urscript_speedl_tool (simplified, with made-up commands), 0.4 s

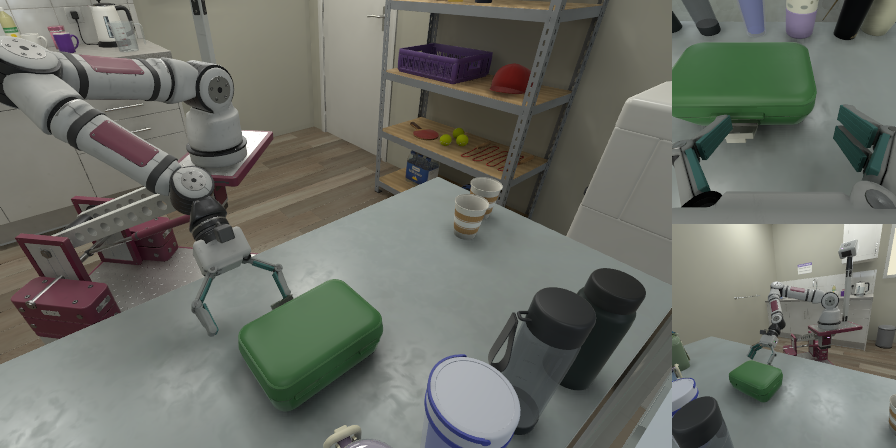R -142 463 407, 48 59 -65, -80 0 -60, 120. Camera 1264, -1 57 82, 100 1 0

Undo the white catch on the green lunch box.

speedl(in_tool([-0.051, 0.000, 0.040, 0.00, -0.30, 0.00]), a=5)
rq_move(0)
